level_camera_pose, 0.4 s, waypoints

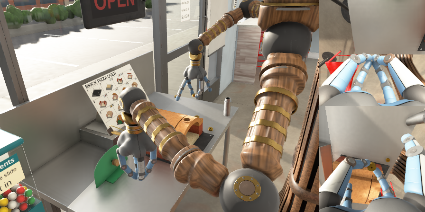R 189 589 1376, 1 100 0, 50 0 -87, 21, tips 0 -20 178, 116 0 177, 0 20 178, -121 0 175. L -91 588 683, 0 100 0, -26 0 97, 5, tips 0 12 179, 13 0 180, 0 -12 179, -14 0 180. Base. Camera 787, -2 43 90, 100 4 0
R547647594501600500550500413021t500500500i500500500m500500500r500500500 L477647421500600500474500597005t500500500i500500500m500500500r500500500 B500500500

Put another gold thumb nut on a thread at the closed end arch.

R522647592500600500550500413006t500509496m500487493r505500502 L477647421500600500474500597004t500499500i499500500m501500500r501500499
